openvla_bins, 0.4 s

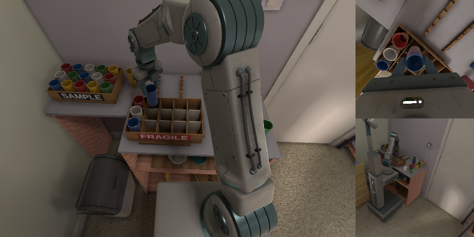R -114 -123 731, -1 58 82, 73 -55 40, 49. Base. Head 0 54. Camera 685, 0 -58 -81

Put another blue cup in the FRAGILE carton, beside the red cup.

128 153 163 128 128 128 100 128 128 128 128 128
